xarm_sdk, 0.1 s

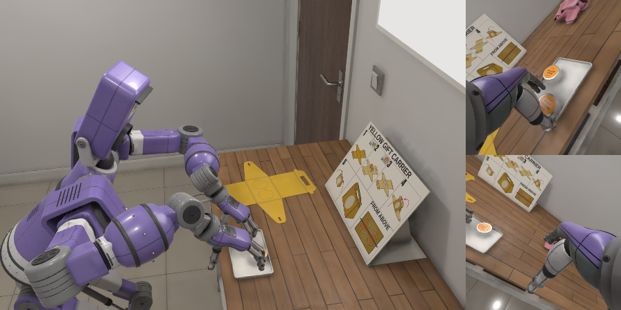R 448 -371 231, 0 0 -100, 100 0 0, 96, tips 15 -12 123, 21 106 124, 4 106 125, -13 107 122. L 492 -69 43, 0 0 -100, -89 45 0, 72, tips 15 -3 125, 24 -90 126, 6 -90 125, -10 -40 66. Base. Camera 362 -1179 1065, 10 84 -54, 99 -14 -4
right.set_servo_cartesian([448.0, -371.1, 231.2, -180.0, 0.0, 90.0])
right.set_gripper_position(850)
right.move_thumb(14.9, -12.0, 123.1)
right.move_index(21.1, 105.6, 124.2)
right.move_middle(3.9, 106.3, 125.3)
right.move_ring(-12.6, 106.7, 121.6)
left.set_servo_cartesian([492.3, -68.8, 42.5, 180.0, -0.2, -117.0])
left.set_gripper_position(637)
left.move_thumb(15.2, -3.3, 124.7)
left.move_index(23.9, -90.1, 125.6)
left.move_middle(6.0, -90.4, 125.3)
left.move_ring(-10.2, -40.5, 65.6)
base.move(0.0, 0.0, 0.0)

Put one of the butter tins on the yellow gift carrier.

right.set_servo_cartesian([448.0, -371.0, 231.2, -180.0, 0.0, 90.0])
left.set_servo_cartesian([492.3, -68.8, 30.5, 180.0, -0.2, -117.0])
left.move_thumb(15.3, -3.4, 124.8)
left.move_index(23.7, -89.9, 125.5)
left.move_middle(6.1, -90.5, 125.3)
left.move_ring(-10.2, -40.5, 65.5)
